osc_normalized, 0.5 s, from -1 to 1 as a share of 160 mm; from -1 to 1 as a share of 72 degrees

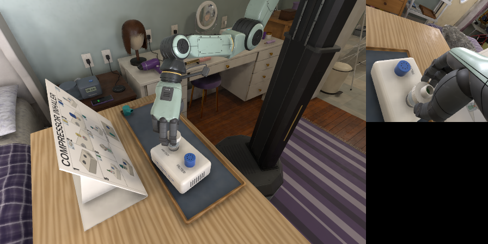R 610 377 142, 1 0 -100, 40 92 0, 44, tips 20 24 149, 31 87 150, 8 87 150, -13 48 80. Camera 659 808 574, -14 -74 -66, -98 19 0

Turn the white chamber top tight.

[-0.001, 0.002, 0.000, 0.001, 0.002, -0.224, 0.53, 0.007, 0.109, -0.017, -0.009, -0.056, -0.008, 0.000, -0.053, -0.014, 0.001, -0.001, -0.033]
